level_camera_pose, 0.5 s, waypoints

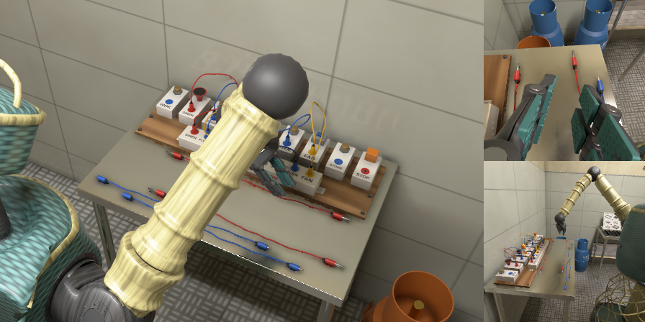R 148 1161 1021, 59 72 -36, -67 19 -72, 30. Base. Camera 2198, 3 72 69, 100 -4 0
R537790505559572464433519428030 B500500500

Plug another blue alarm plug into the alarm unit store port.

R524815490583536458454504411030
